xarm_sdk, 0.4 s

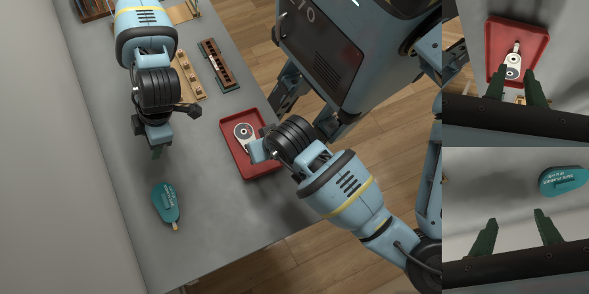R 500 -29 138, 26 -4 -97, 15 99 1, 58. L 276 114 109, -5 -33 -94, 98 -18 1, 28. Base. Camera 530 330 856, -21 -34 -92, -85 53 0
right.set_servo_cartesian([499.9, -28.9, 137.8, 179.7, 15.0, 171.1])
right.set_gripper_position(446)
left.set_servo_cartesian([275.6, 114.4, 109.4, 179.3, 19.4, 79.3])
left.set_gripper_position(220)
base.move(0.0, 0.0, 0.0)

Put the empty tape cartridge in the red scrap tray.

right.set_servo_cartesian([499.8, -29.0, 137.6, 179.7, 15.0, 171.1])
left.set_servo_cartesian([275.1, 116.3, 120.9, 179.5, 19.4, 79.3])
base.move(-0.1, 0.0, 0.0)
